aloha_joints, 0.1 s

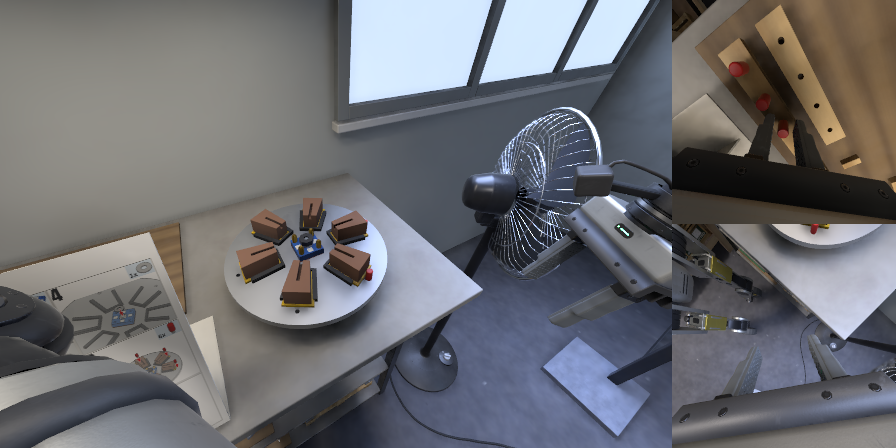R joints 116 42 -114 105 -56 69 121, 408 -114 1077, -12 32 -94, 93 36 0, 60. L joints 38 130 -109 95 -42 36 34, -9 633 925, 0 0 -100, 98 19 0, 26. Torso joints 470. Base. Head 28 41. Camera 115 40 1352, 67 36 -65, 47 -88 0
[0.666, 2.272, -1.906, 1.660, -0.729, 0.622, 0.586, 0.23, 2.023, 0.738, -1.988, 1.831, -0.976, 1.198, 2.117, 0.55, 0.470, 0.000, 0.000, 0.000, 0.490, 0.708]

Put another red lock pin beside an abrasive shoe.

[0.664, 2.275, -1.904, 1.662, -0.729, 0.624, 0.586, 0.00, 2.023, 0.738, -1.988, 1.831, -0.976, 1.198, 2.116, 0.55, 0.470, 0.000, 0.000, 0.000, 0.489, 0.707]
